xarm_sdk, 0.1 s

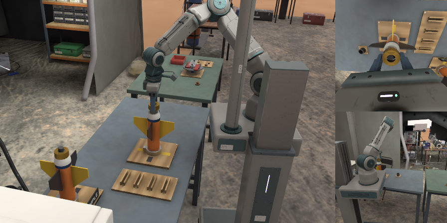R 37 479 1025, 7 0 -100, -100 6 -7, 48. Base. Camera -1269 368 1685, 88 3 -47, 5 -100 3
arm.set_servo_cartesian([36.6, 479.2, 1025.4, -176.2, 0.1, -93.5])
arm.set_gripper_position(374)
base.move(0.0, 0.0, 0.0)

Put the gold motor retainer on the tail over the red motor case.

arm.set_servo_cartesian([35.8, 478.9, 1021.3, -176.2, 0.1, -93.5])
arm.set_gripper_position(296)
base.move(0.1, 0.0, 0.0)
